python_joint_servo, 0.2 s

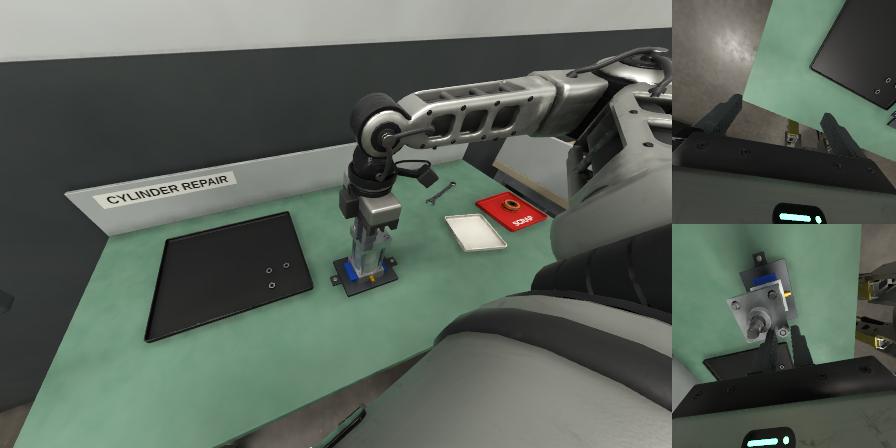R joints 108 68 -107 134 -85 85 -11, 314 -239 158, 0 0 -100, -97 25 0, 20. L joints -32 133 36 111 123 -75 42, 395 257 252, 0 0 -100, 0 -100 0, 110. Torso joints 449. Base. Head -33 45. Camera 108 -44 475, 59 -39 -71, -54 -84 0
right.servo_j([1.889, 1.188, -1.865, 2.342, -1.485, 1.492, -0.189])
right.gripper.move(0.020)
left.servo_j([-0.550, 2.321, 0.635, 1.946, 2.143, -1.307, 0.731])
left.gripper.move(0.110)
torso.move(0.449)
base.move(0.000, 0.000, 0.000)
head.move(-0.575, 0.784)

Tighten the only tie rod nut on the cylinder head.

right.servo_j([1.864, 1.196, -1.834, 2.351, -1.487, 1.504, -0.677])
right.gripper.move(0.027)
left.servo_j([-0.548, 2.322, 0.636, 1.944, 2.145, -1.310, 0.730])
head.move(-0.573, 0.784)
